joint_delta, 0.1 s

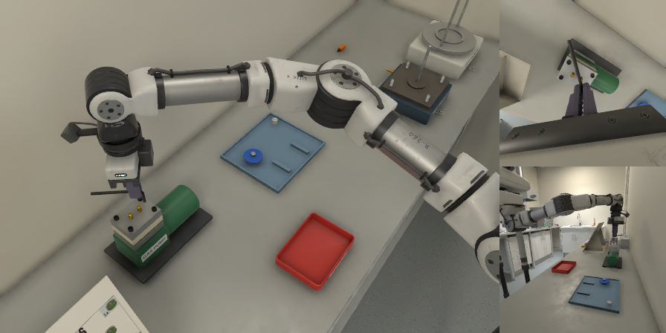R joints 14 103 -90 63 102 -97 11, 841 203 189, -1 -1 -100, 64 -77 0, 4. Torso joints 607. Base. Camera 379 533 866, 36 -55 -75, -82 -57 3

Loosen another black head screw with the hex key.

R506511484494516512797496 B500500500
